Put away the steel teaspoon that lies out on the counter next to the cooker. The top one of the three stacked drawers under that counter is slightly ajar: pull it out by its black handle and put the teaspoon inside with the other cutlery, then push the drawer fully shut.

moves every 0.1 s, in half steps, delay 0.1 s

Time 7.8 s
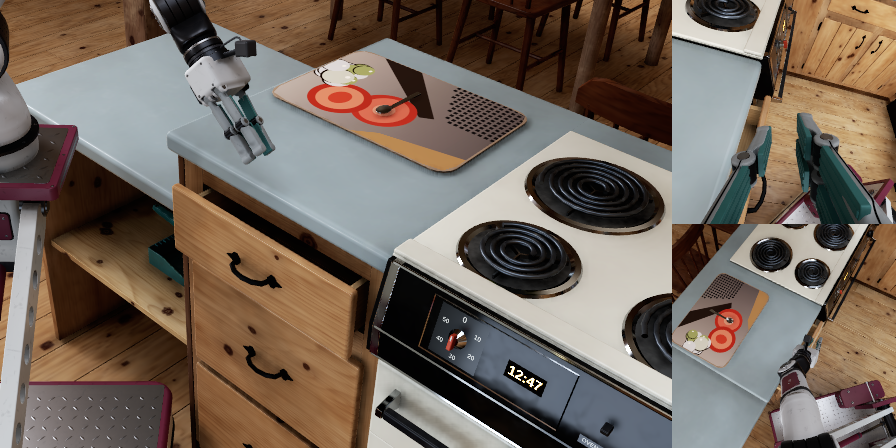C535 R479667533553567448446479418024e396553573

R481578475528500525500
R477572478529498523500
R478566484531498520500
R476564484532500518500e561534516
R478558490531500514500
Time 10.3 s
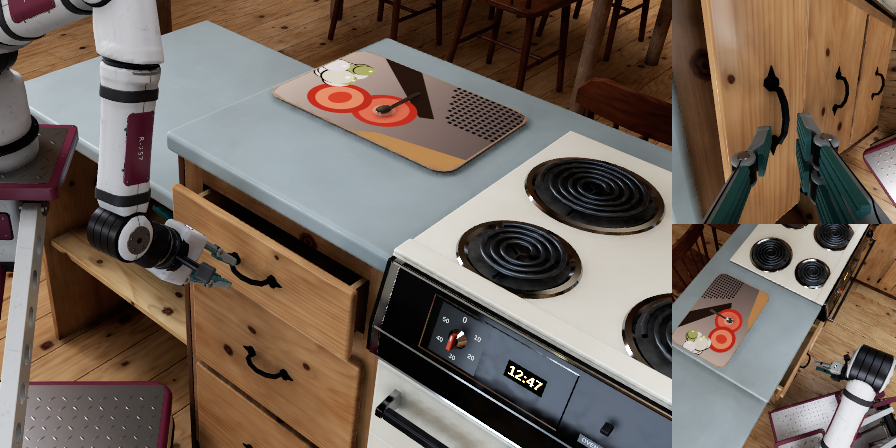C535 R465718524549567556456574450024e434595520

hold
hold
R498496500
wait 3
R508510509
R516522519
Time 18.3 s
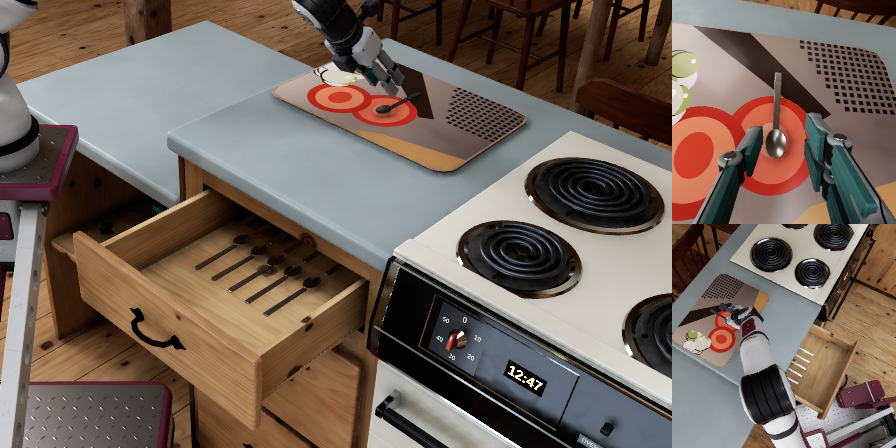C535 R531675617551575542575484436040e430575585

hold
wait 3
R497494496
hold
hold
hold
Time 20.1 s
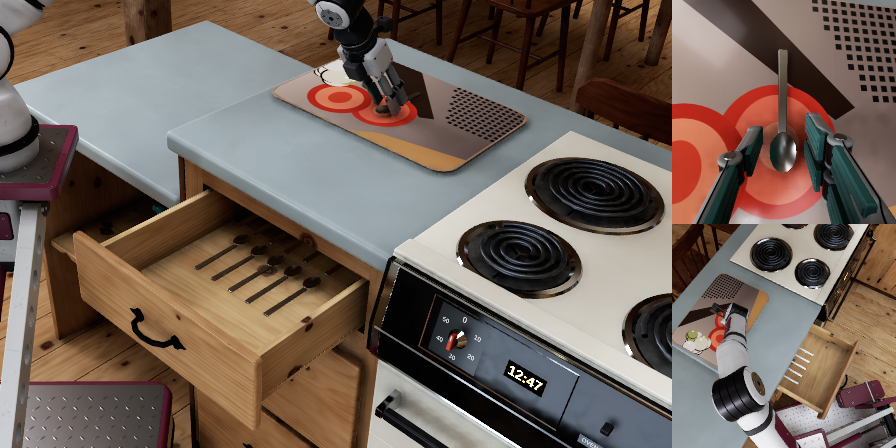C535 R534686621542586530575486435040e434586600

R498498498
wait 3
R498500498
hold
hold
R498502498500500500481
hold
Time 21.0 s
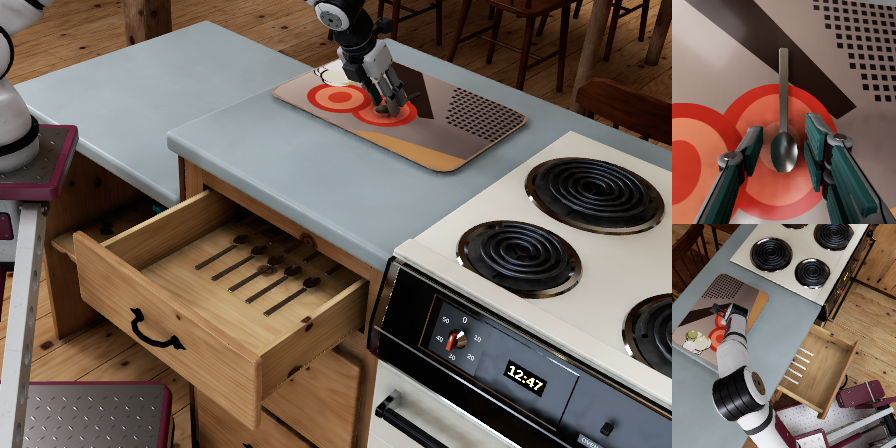C535 R534687621542586530575487435040e435586600

hold
R495502503
hold
R496502503500500502496
hold
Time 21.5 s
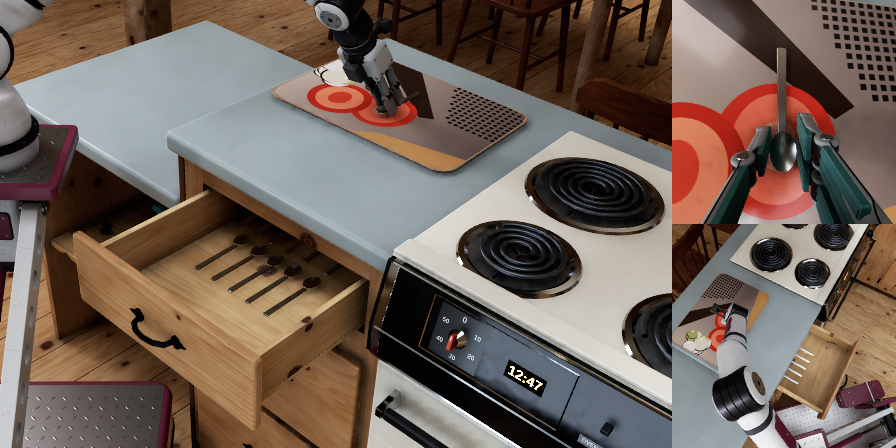C535 R534687621542586530575486435024e434586600

hold
hold
R494486499
R491466494
R488444480
R481438465
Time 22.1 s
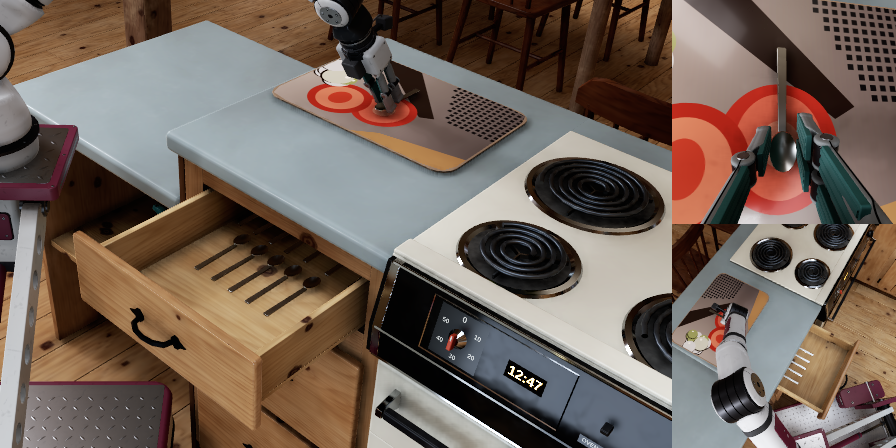C535 R533684621542586530575486435024e433585601

R472450443
R463472422e479456447
R458488407e483460436
R455494399e481464439
R453498400e482470442
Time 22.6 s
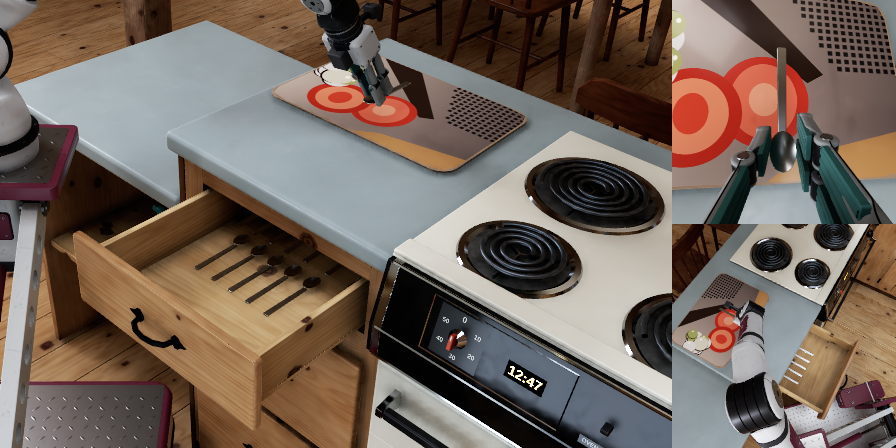C535 R525675604542586530574486435024e426573590

R451496394e482472442
R452496396e483476446
R452496396
R452498398
R452498396
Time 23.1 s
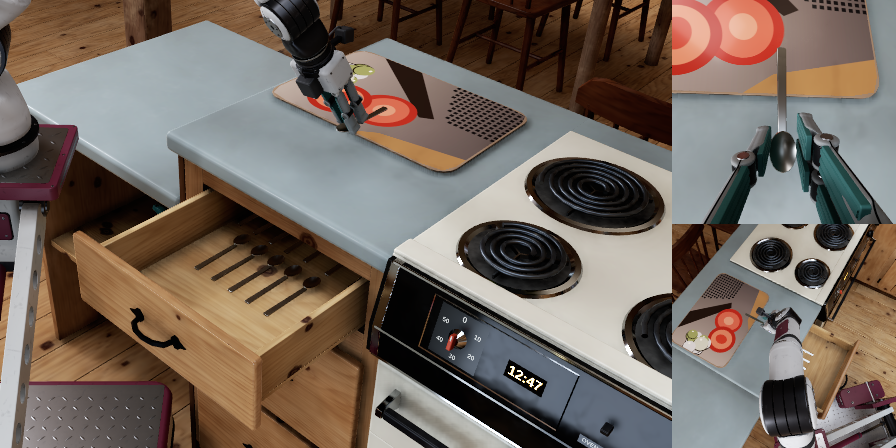C535 R513675576542586530575486435024e422566574

R452496396
R452496396
R452498398
R454498395
R454498395500502500500
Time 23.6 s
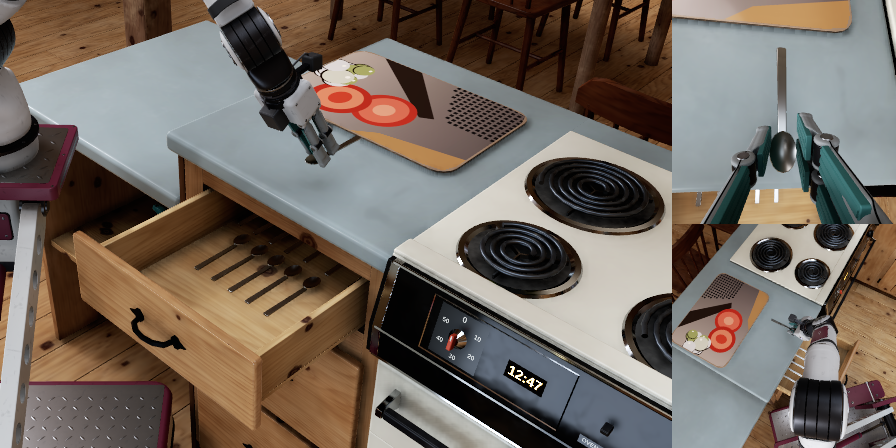C535 R501675548542586530575486435024e418563562

R453498400
R452498398
R455502399
R457514401
R458534407
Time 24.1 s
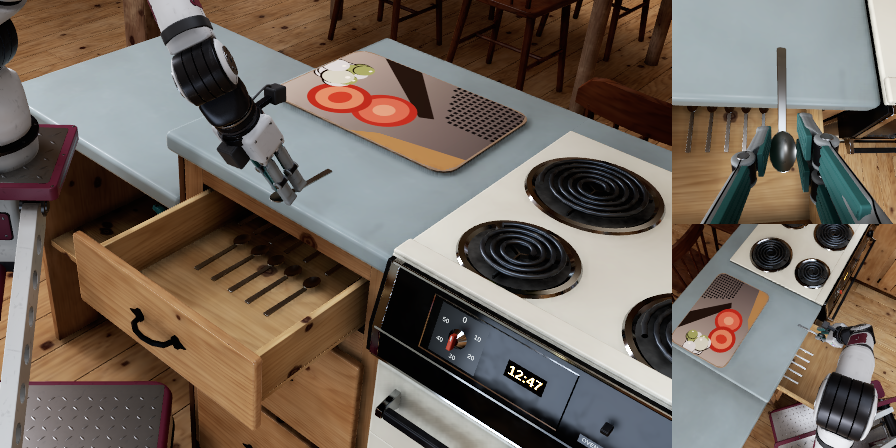C535 R488675520542586529574486434024e417564550

R466562425e526538437
R477586450
R491600477
R504606497
R511608514
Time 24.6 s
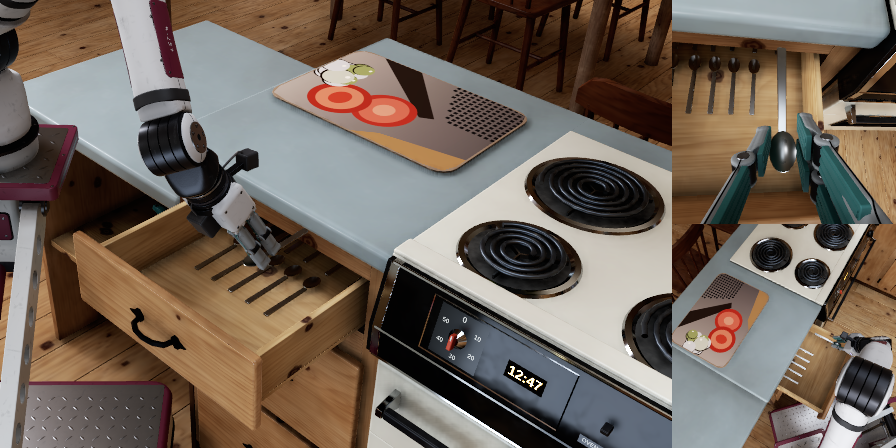C535 R481693503542586530574487434024e425575535

R519604523
R525598530
R529586533
R525564530
R517538521
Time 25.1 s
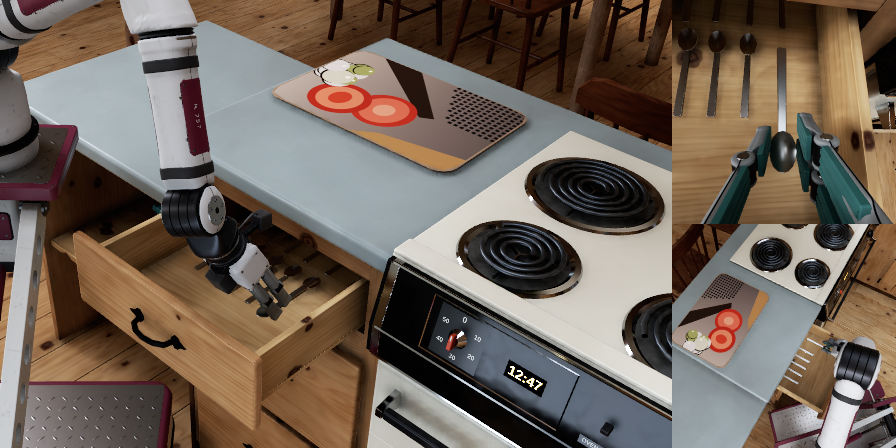C535 R486719509542586530574487434024e438593529

R508516511
hold
hold
hold
R503506504
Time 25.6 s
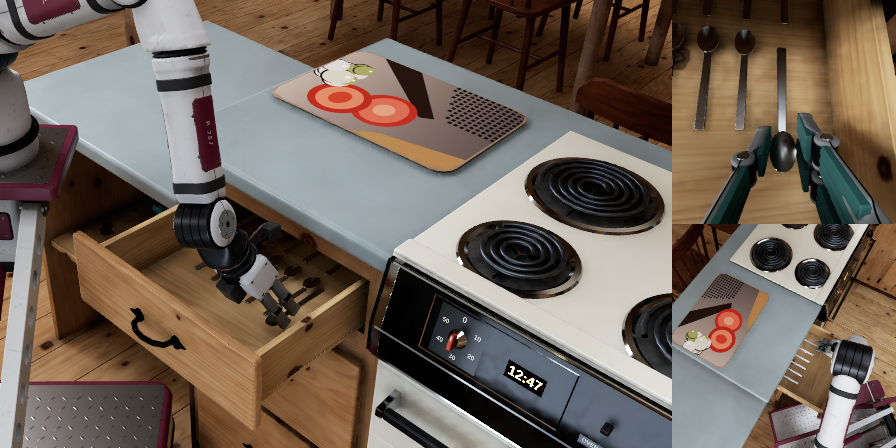C535 R490727513542586529574486434024e441597529

R508516509
R511524512
R510526510e509522492
R506522507
R500516502
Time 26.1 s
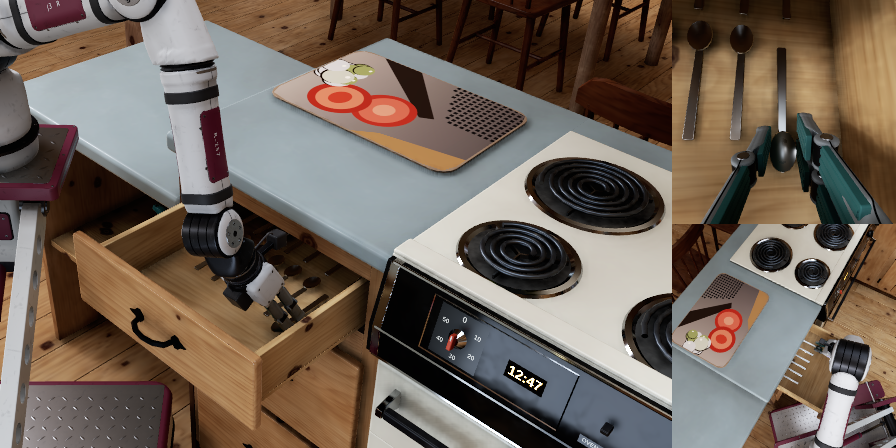C535 R492733515542586530574486434024e443601528

hold
hold
R500500500
hold
R500500500500500500515
hold
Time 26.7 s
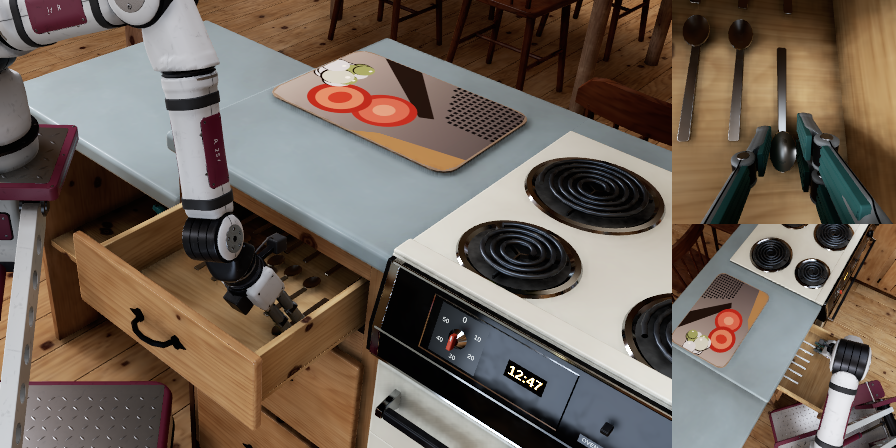C535 R492735515542586529574486434024e444603528

hold
hold
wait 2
R495482497
R490460492
R476432483504506499500
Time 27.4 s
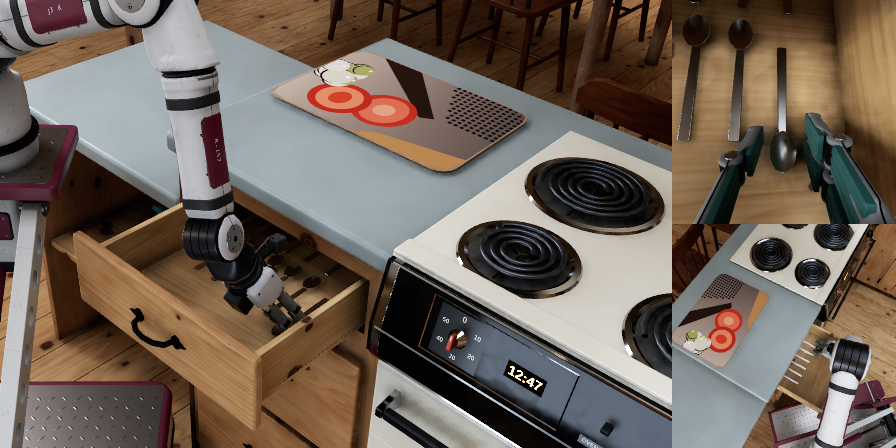C535 R492734515542586529574486434039e443602528

R461416478508514498469
R446416474513522495500
R434426477517528494500
R430434476519532494500
R430438476519534494500
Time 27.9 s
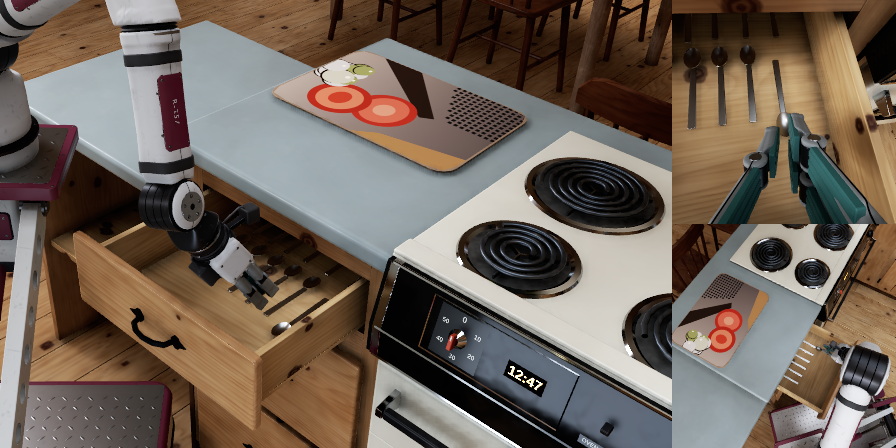C535 R482717510548583529565489425008e431586526

R426440470519534494500
R423442465521534494500e436460475
R419452453519530494500e438470468
R416462440516526497500
R418478429512520498500
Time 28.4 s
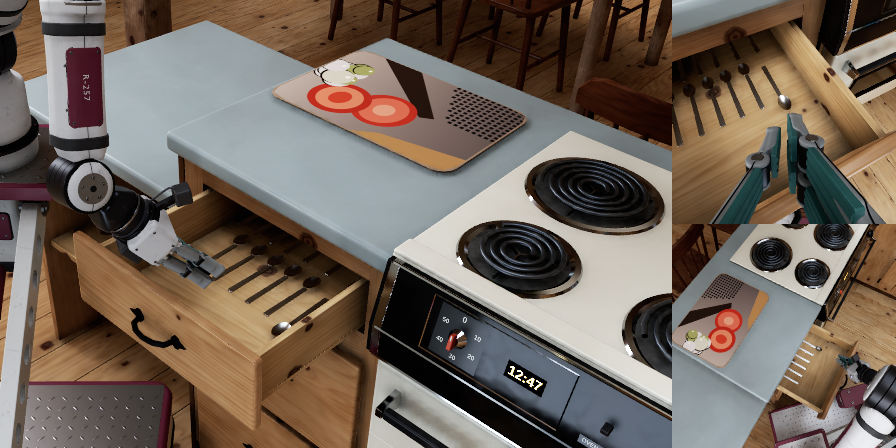C535 R462701502561575526538501407006e415575520

R423496424510514498500
R437526433508510498500
R452550447504506499500
R478568474502504500500
R500574498
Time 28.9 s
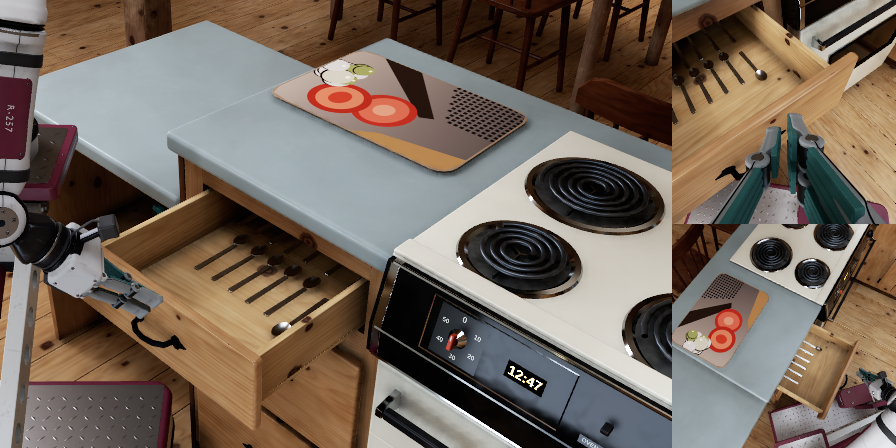C535 R442703482567571523523510403006e408581507

R519554523
R532524536
R537506541e516496517
R538500543
R545496550
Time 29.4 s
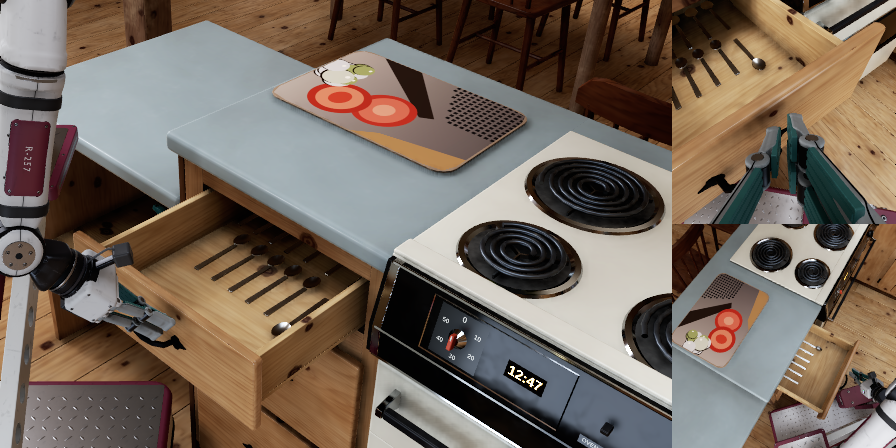C535 R447715488567571523522510403006e414589503

R558496566
R569498578
R575498585
R579496588
R579496588e537494552
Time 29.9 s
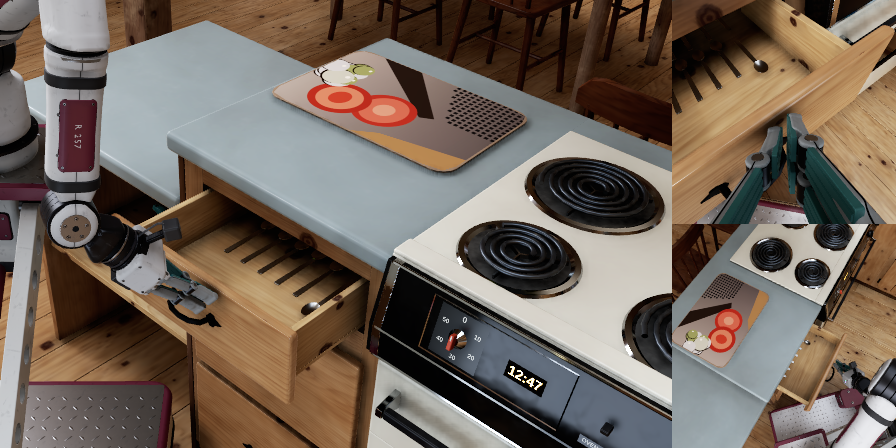C535 R462715505567571522522510403005e422586514

R577496586e535496550
R574496583e534498554
R566496572e531500551
R553496558e525502542
R540496545e519502531
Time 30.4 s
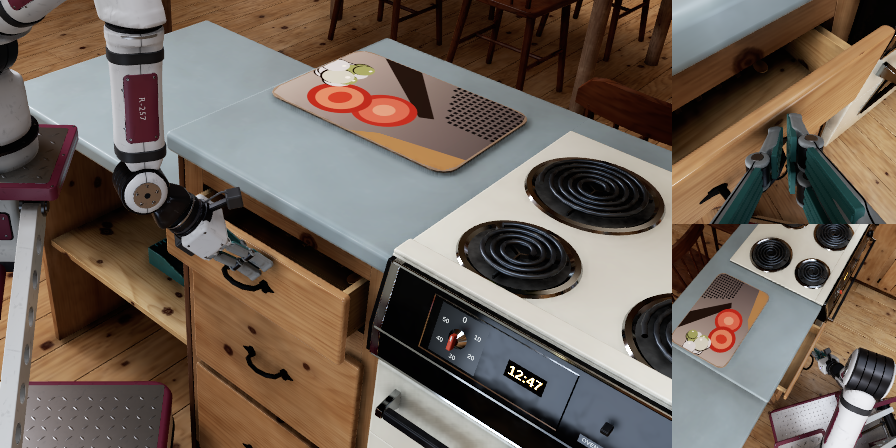C535 R481715527567571522522510403005e431585528

R534496538
R526496529
R519496523e514502526
R508496511e510502518
hold
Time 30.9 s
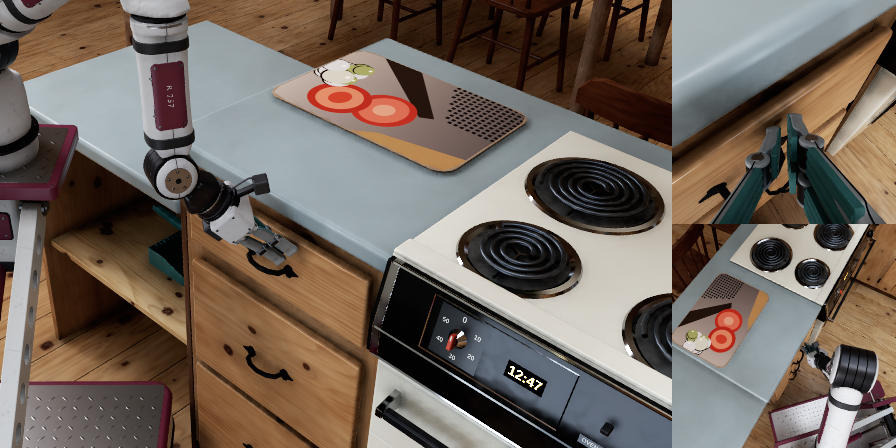C535 R489715536567571522522510403005e435585535

hold
R496496493
R488496482500498498540
R468490464500500498540
R453482449500500500540
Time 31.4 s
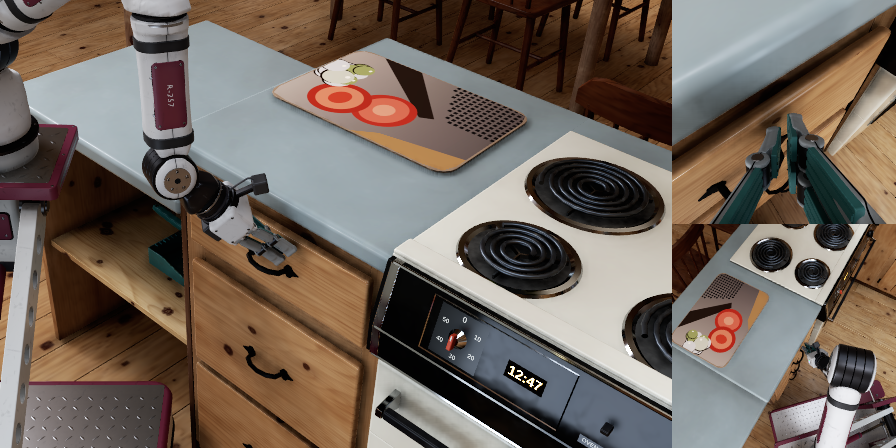C535 R488714535567571523522510403008e435585535

R444472438500500500540
R444466436500500500540
R444466438500500500540e452474465
R452470447502500500537
R463476461
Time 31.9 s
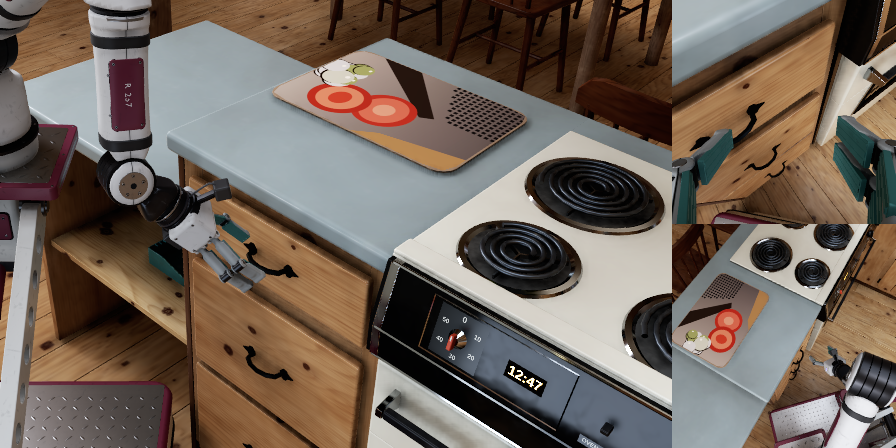C535 R475708519567571522522510403100e425580526

R477484476
R490492490
R497496495
hold
hold
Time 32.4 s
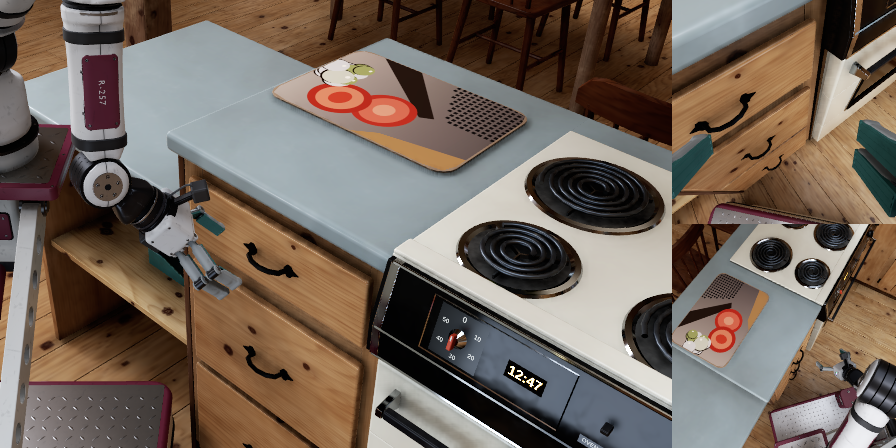C535 R469704513567571523522510403120e421577523

hold
hold
R500498502
R500500502
hold
R500498500
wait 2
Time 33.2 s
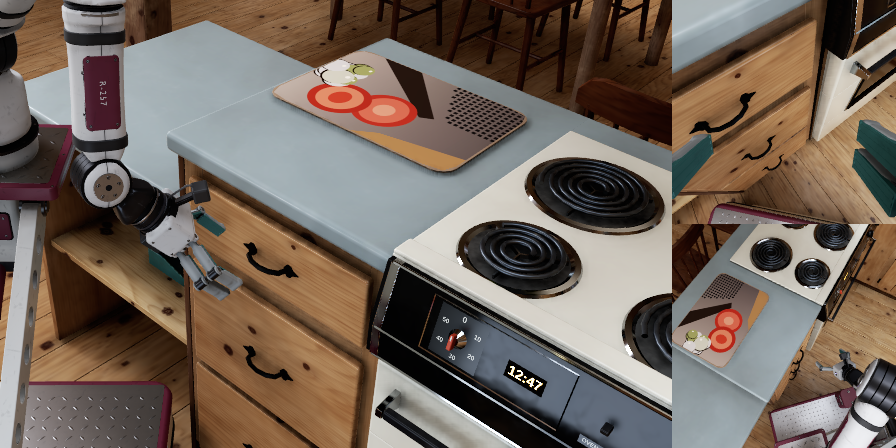C535 R469705513567571523522510403120e421577523

hold
hold
hold
hold
hold
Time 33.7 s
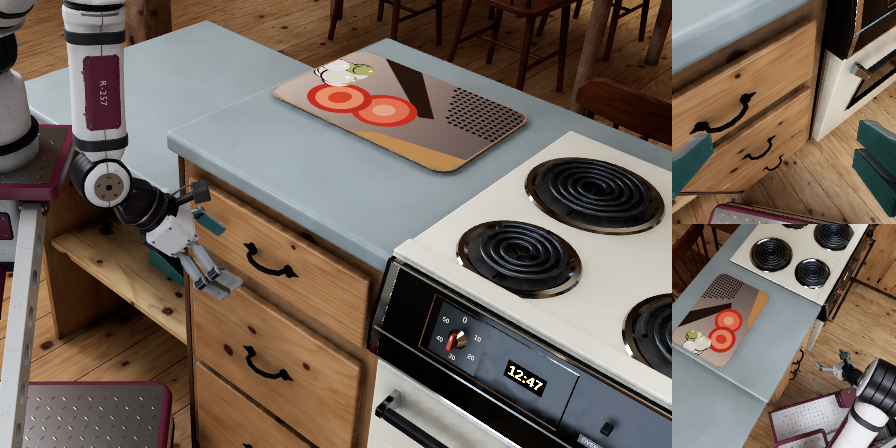C535 R469705513567571523522510403120e421577523

done
